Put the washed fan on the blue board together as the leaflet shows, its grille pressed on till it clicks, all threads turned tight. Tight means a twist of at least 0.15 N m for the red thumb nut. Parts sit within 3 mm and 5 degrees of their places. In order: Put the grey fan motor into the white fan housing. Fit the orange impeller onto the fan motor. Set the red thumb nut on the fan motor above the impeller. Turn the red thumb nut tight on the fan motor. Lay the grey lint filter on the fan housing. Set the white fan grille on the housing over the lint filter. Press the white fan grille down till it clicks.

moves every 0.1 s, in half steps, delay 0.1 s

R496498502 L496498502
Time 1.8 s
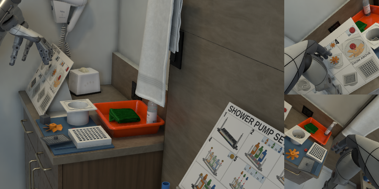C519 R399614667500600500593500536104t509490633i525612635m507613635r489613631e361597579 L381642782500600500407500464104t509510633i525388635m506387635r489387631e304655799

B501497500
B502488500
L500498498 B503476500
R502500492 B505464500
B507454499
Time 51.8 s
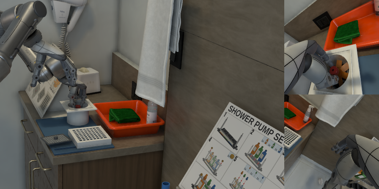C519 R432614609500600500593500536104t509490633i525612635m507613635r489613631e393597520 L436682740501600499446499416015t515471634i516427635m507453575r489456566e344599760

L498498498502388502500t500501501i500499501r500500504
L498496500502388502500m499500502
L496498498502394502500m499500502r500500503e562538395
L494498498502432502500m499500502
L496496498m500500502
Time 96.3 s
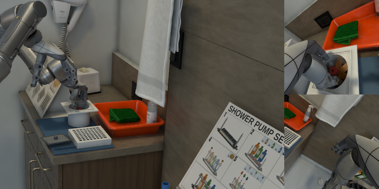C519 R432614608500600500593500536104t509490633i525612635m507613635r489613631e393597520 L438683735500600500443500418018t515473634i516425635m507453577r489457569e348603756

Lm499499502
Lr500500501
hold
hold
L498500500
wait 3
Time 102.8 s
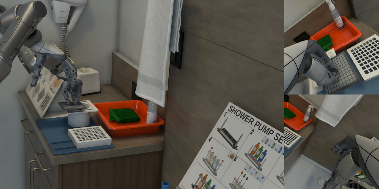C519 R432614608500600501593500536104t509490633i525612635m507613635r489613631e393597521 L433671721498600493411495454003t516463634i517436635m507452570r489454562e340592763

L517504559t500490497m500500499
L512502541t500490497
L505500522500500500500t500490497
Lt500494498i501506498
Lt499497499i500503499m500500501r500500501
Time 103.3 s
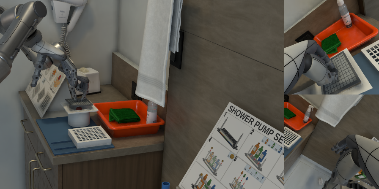C519 R432614609500600500593500536104t509490633i525612635m507613635r489613631e393597521 L438672735497600493410494456003t516463634i517436635m507451568r489453561e338593765

Lt499497499m500501502r500501502
Lt500496499m500501503
L496502500500502498500t500496499r500501502
L496508500498502496500
L496512502
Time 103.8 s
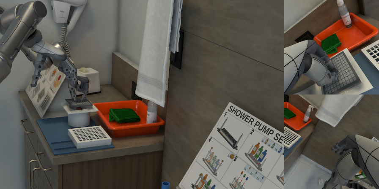C519 R432614608500600500593500536104t509490633i525612635m507613635r489613631e393597521 L437673735498600493410495457003t516463634i517435635m507453571r489455563e337594765

L498512502t500496499i501504499m500500501r500500501
L498510500t500496499e506500494
L498506502t499496499e508500494
Re504502504 L500500506t499496499
L499498510t499496499
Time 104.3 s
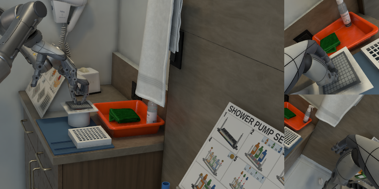C519 R432613608499600500593500536104t509490633i525612635m507613635r489613631e393597520 L438675736499600492410495457003t516463634i517435635m507453572r489455564e337595765

L498504506502500498500t499496499
L500500500506500496500t499496499
L496504496508500496500t499496499
L496506496508500496500t499496499
L496504498506500498500t499496499
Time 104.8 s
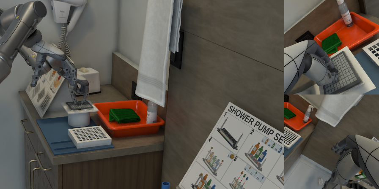C519 R432614609500600500593500536104t509490633i525612635m507613635r489613631e393597521 L438677736501600497410499457003t516464634i517435635m507453572r489455564e337596765

Lt499496499
Lt499496499
Lt499496499
Lt500497499i500503499
Lt500499500i500501500
Lt500501500i500499500
hold
Lt500501500i500499500
Lt500502500i500499500
Lt500504500i500497500
Lt499506500i500495500
hold
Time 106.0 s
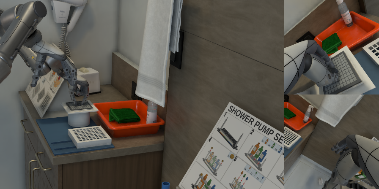C519 R432614609500600500593500536104t509490633i525612635m507613635r489613631e393597521 L438677736501600499410500457009t516467634i517432635m507453572r489455564e338597765

Lt499504500
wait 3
Li499500500
Lt500499500i499499500m500500508r500502507
Lt500495499i499503499m500500507r500502506
Ri499500500m500493500r500498500 Lt501490498i501508498m500500502r500501502
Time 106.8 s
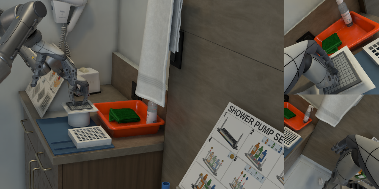C519 R432614609500600500593500536104t509490633i525612635m507613635r489613631e393597521 L438677736501600499410500457013t515470634i517429635m507453573r489455565e338597765

Ri496500500m499472494r499479500 Lt501489498i501510498m500500497r500500497
Ri493500500m499446474r499445485 Lt500492498
Ri493500499m500444451r500437458 L498498500t500494499i501505499m500500497r500500497
Rm501465457r501454444 Lt500494499i501506499m500500497r500499497
Rm501488471r502483456 Lt500494498m500500497
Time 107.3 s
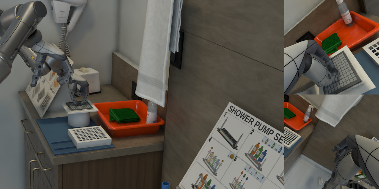C519 R432614609500600500593500536079t509490633i519611635m505559610r487560616e393597521 L438677736501600499410500457003t516463633i517435634m507453574r489456566e338597765

Lt500493498i500507498m500500497r500499497
Rm500499495r501500493 Lt500492498m500500497r500499497
R498500504t500504501i499501500 L498496498t500494499i501506499r500500498
R505514514504500502500t501507501i499498500r500500499 L500484492504500502500t500498500i501502500m500500501r500500501
R514532529508500502500t502510501i500494500m500500499 L507470478510500505500t500501500i501500500m500500502
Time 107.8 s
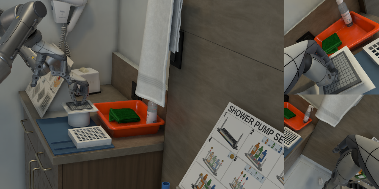C519 R432614609500600500593500536071t509491633i517608636m506547581r490543572e393597521 L438677736501600499410500457002t516463633i517435634m507453570r489455561e338597765

R524550543512498505500t502510500i500491500 L521470453516502507500i500499500r500500502
R529564556514498505500t501509500i500490500 L532478428522502509500t500501499e572484428
R533572562516498505500t502509500i500490500 L537490414523502511500t499504500i499496500m500500502r500501502e581488410
R534574564518498505500t502510500i500490500 L537500414524502509500t498508500i499492500m500500505r500501505e578498404
R532574566520498505500t502510500i500490500 L526530437524502509500t498508501m499500505r500501506e565522412
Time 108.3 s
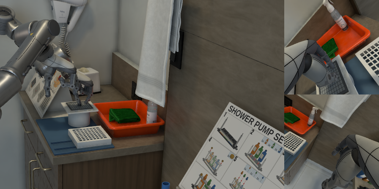C519 R438628621495599510593501537050t511505634i516595636m507547580r489543572e398609528 L444672723494599514409500458005t516465633i517434635m507453572r489455564e351592751

R530574568518500505500t502509500i500490500 L512558465524502509500t499506501i499494501m499500505e550540425
R532574568518500505500t502509500i500490500 L503564484518500507500r500500503
R534574570518498505500t501509500i500489500 L502546492512500505500t500502500m500500502
R532574568518498505500t501508500i500489500 L500522496t500501500m500500502
R532576566518500505500t501507500i500493500 L496506498r500500501
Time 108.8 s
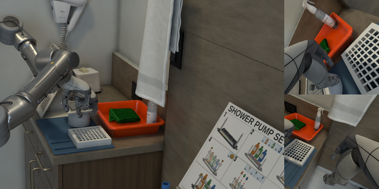C519 R449650642487595527592501539025t514521634i516578636m507547580r489543572e401629541 L448684713486594531409500459018t515473634i516425636m507453578r489456571e363600734

R532576566520500503500t501508500i500493499
R534576566518498503500t500499500i500496499r500500499
R534576568518498505500t500499499i500495499m500500499
R534574568518500505500t500501500i500499500m500500501r500501500
R532572564518500505500t501505500m500500501r500500501e490556570
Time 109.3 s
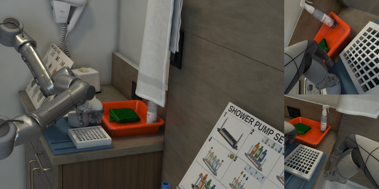C519 R457668658482590540591501541017t514525634i517570635m507547580r489543571e401641553 L448685713487594531409501459019t515474634i516425636m507453579r489456571e363600734

R529568560518500503500t501504500m500500501e488552571
R523556547514500503500t500501500e491538562
R516536535510502501500t499500500i500498500m500500499r500500499e493524548
R509518519t500501500i499500500
R502504506i500499500
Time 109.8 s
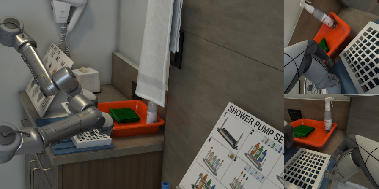C519 R465685673477583551591499541013t515529634i517569635m507547580r489543571e399652569 L448685713487594531409501459019t515474634i516425636m507453579r489456571e363600734

Ri500499500
Rt500499500i500499500m500500501r500500501
R498498500500500500500t500501500m500501500r499500500
Ri499501500m500500501r500500501
R496504502t500502500 L498506500
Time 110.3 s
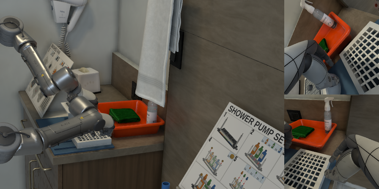C519 R465685673478583552591499541012t515530634i517569635m507547580r489543571e399652569 L448685713487594531409501459019t515474634i516425636m507453579r489456571e363600734

R496516504i500501500 L498518500
R496530504 L498532498
R498538504 L500540498
R498540502 L498540500
R496532502 L496532500
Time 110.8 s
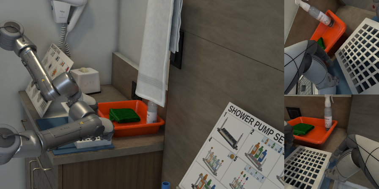C519 R465691674478583552591499541010t515532634i517570635m507547581r489543572e397654570 L448691713486594531409500459019t515474634i516425636m507453579r489456571e363605732

R494520502 L498520498
R494506508 L500506494
R493498512 L503498490e509504482
R493496514 L503498488e507500482
R491496512 L503498488
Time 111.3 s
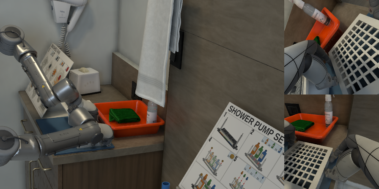C519 R465697675478583552591499541010t515532634i516570635m507547581r489543572e396656572 L449696712486594531409501459019t515474634i516425636m507453579r489456571e364609730

L501498490500502500500
Ri500499500
hold
Li501500499
R491490512 L498490492
R491476512502498502500 L498476492t500498500
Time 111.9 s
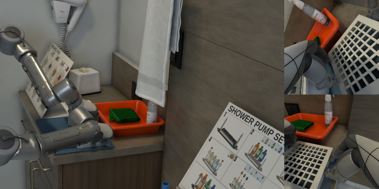C519 R465697675479583551592499540011t515532634i516570636m507547581r489543572e396656572 L449696711486594532409501459019t514475634i516425635m507453579r489456571e364608730

R489454513 L498456494i501500500m500500501
R487436517 L496438500
R487422525502498502500t500499501e517476515 L496422506500502502500m500500499r500500499
R486414531i501498500e509488519 L493414512e495444512
R481416545e520468531 L491414526500500502500r500500498e489442519
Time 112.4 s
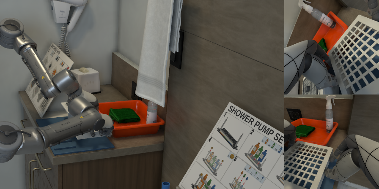C519 R464685677478583552592499540011t515532634i516570636m507547581r489543572e399651571 L449685713486594532409501459019t515474634i516425635m507453580r489456571e363601734

R476426563504498504500e524458543 L484424543500500502500m500500499e480452531
R471446581e519466559 L479446561500500504500e474466539
R465472592e508486573 L476472573e470482540
R464486598502498502500i501498499 L474488579500502504500e470488542
R464494600 L473494581
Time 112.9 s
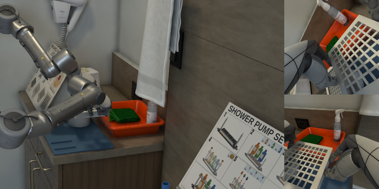C519 R460670692476582552592501540011t515531635i516570636m507547581r489543572e404644581 L444669728484593532409499458019t514474634i516425635m507453578r489456569e356588745

R465496594504498502500t500500499 L474496575
R465496586 L476498567502500502500
R470494574 L481496555
R477494557 L486496539
R480496537i501499500r500500499 L491496520
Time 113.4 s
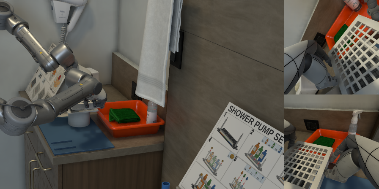C519 R454670713475581553591502540011t515531634i516570635m507547581r489543572e403641598 L438669749483593533409498458019t514474634i516425635m507453578r489456569e346587756

R487494519t500501500i500499500m500500499
Rm500500498r500500498
R492494506
L501498488
R486496507502500502500 L499500490498502502500
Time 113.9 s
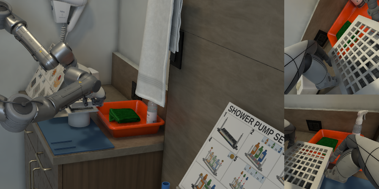C519 R452671717475581553591502541011t515531634i516570635m507547579r489543570e403640602 L437668753482593533409498458019t514474634i516425635m507453578r489456569e344587759

R480498505500502502500 L493504490498504502500e506502494
R476502507500502502500 L489510489498506502500e502502498
R477508509 L488514491
R481514509 L492516492
R488518507 L497520490
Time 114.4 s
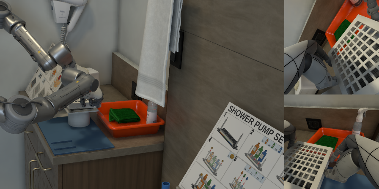C519 R449672717475581552592504539011t515531634i516570635m507547579r489543570e403641601 L434671754482593533408496460019t515474634i516425635m507453578r489456569e343587760

R492514506 L501516488
R492510506 L501510488
R488504507e491512514 L497506490
R481498509 L492502492
R481496511 L490500491498500498500
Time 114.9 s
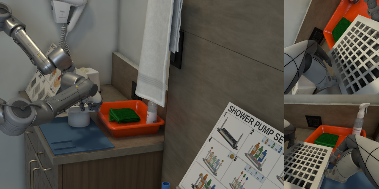C519 R449677718475581552592504539011t515531634i516570635m507547579r489543570e401644602 L434675754482593533408496460019t515474634i516425635m507453578r489456569e343590760

R485494509500498496500 L494502492498500496500
R487496509500498494500 L499506490498502494500
R490498507500498494500 L499506490496502494500
R490498507500498496500 L501504488
L501500488498502498500
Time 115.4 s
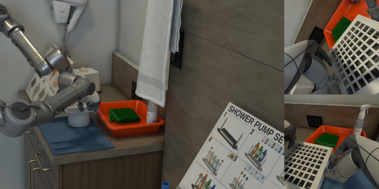C519 R447677718478583551592501539011t515531634i516570635m507547579r489543570e401644601 L432677755485594531408499460019t515474634i516424635m507453578r489456569e340591762

hold
hold
R498496500504498500500t500501500m500500499 L498498500500500498500
R504494494504496498500t500501500i500499500 L495494510502498498500
R504478492t500498500i500501500m500500501r500500501 L495478510t500502500i501498501m500500501r500500501
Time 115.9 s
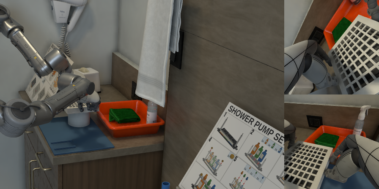C519 R448677718478583551592500539011t515532634i516570635m507547579r489543570e401644601 L432677755487594531408500460018t515474634i516425635m507453578r489456569e340592763

R502462492t500501500i500499500m500500502 L496462506t500498500i499500501m500500502r500500502e500478498
R498458498m500500501 L498460496t501495500i500503500e500474496
R494466504 L501464490i500506500
R489482513m500500501r500500501 L505482482t501495500i500506500
R489496523i500499500m499500500r499500500 L509496474i500505500
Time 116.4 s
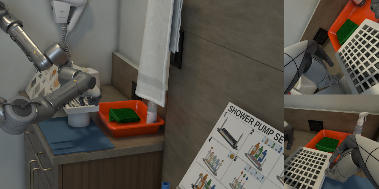C519 R448670718478583552591499541009t516533634i516569635m507547580r489543571e403641600 L432670756487594531409501459013t515470634i517427635m507453580r489456571e339587763

R491510518m500500501r500500501 L507510478t500499500i500502500
R494516508m500500499r500500499 L503516488t500499499i500502499m500500499r500500499
R496518500t500501500i500499500 L500518496t500499500i500502500m500499500r500501500
R496516498 L498516498m500500499r500500499
R498514498m500500501r500500501 L498512498i500501500
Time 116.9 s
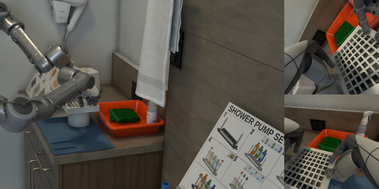C519 R447673722478583552591499541008t516533634i517568635m507547579r489543571e402641604 L434672752486594531409500459008t516467634i517431635m507453580r489456571e341589761

R498518498 L498516498500500500500m500500501r500500501
R500520498 L498518498r500500501
R502520500t500497501 L498520498i500501500
Lt500501500
Rt499496502
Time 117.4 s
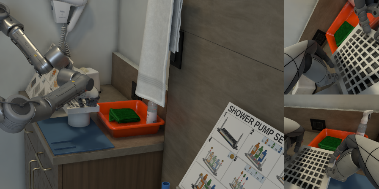C519 R446673721478582552591499541005t516536633i517567635m507547580r489543571e402642604 L434673752487594532409501459007t516466634i516431635m507453580r489457571e342590761

Rt499495502 Li500502500
Lt500501501
Rt499494502 L498516500
R500506500 L498504500
R500492500 L498492500
R500482500t499493501e500498504 L498482500e500484498
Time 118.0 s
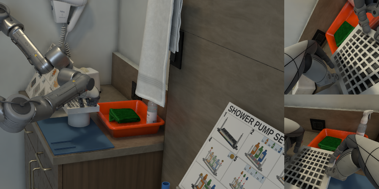C519 R446673721477582552591499541006t516535635i517567635m507547580r489543571e402642604 L434673752487594532409501459008t516467635i516433636m507453581r489457571e342590761

R496476496i500501500 L494474500t500501500i500499500
R497476486t500498499i500503500 L488474505t500503500i500496500
R503482478500498500500t500501499 L485482515
R507498478500498500500 L487498521
R509508480 L491508520
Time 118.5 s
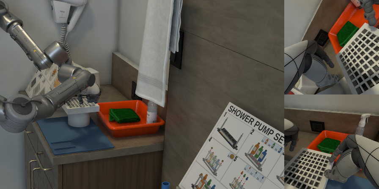C519 R447669719477583551591499541012t515530635i517570635m507547580r489543572e403641602 L432668755487594532409501459012t515470635i517430636m507453581r489457571e339586763

R505508486 L493508512500498500500
hold
hold
hold
hold
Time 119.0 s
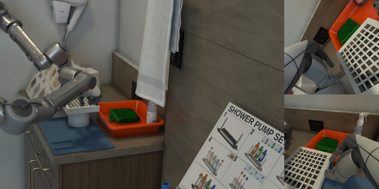C519 R448670717478583551591499541012t515530634i517570635m507547580r489543572e403642600 L431670757487594531409501459013t515470635i517430636m507453581r489457571e338587764

L500498498
hold
R496496496
hold
hold
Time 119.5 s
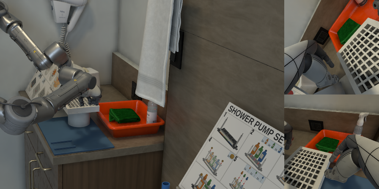C519 R448670717478583551591499541012t515530634i517570635m507547580r489543572e403642600 L432670757487594531409501459013t515470635i517430636m507453581r489457571e338587764

hold
R494518496 L494518496
R490536493 L490536495
R492540496 L492540496
R494528502 L498530494
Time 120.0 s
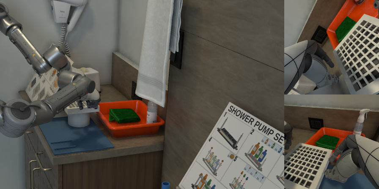C519 R447675716477583551591499541012t515530634i517570635m507547580r489543572e402644599 L431675757486594531409501459013t515470635i517430636m507453581r489457571e338590764

R494514508 L501516488e515512489
R491504512 L503504482e515502487
R491498510 L505496484
R491496510 L503494488
R491490510i500501501 L503488488t500499499
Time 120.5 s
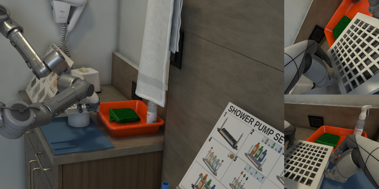C519 R447678718478583551591499541012t515530634i516570635m507547580r489543572e401645600 L431678755486594531409501458013t515470635i516429636m507453581r489457571e340592763

R491484510 L503482488
R492484508 L503484488
hold
R492490506i500500499 Li501502499
hold
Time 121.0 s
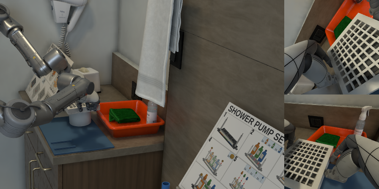C519 R447677718478583551591499541013t515530634i516572636m507547580r489543572e402645601 L431677755486594531409501458013t515469634i516428636m507453581r489457571e340591763

Ri501499499 Li501503499
Li501502500
R492496506 L501500486m500500499r500500499
R492502506t500501499i501498500 L501506486m500500498
R492504506 L503508486r500500498
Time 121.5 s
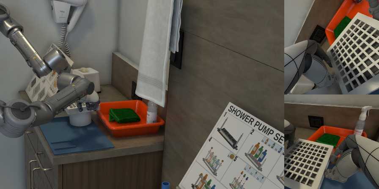C519 R447677718478583551591499541013t515531634i516573635m507547580r489543572e401645601 L431677755486594531410501457012t515468634i516427636m507453580r489457571e340591763

R492506506t500498500i501499500 L501508488r500500499
R494504498t499495500i501501499 L496506494i501502499
R499498490i501500499 L492500502t500503501i501502500m500500501r500500501
R501474488t499494500i501503500 L492480504t499507501i501498500
R501446488t499497500 L496454502i500496500r500500502
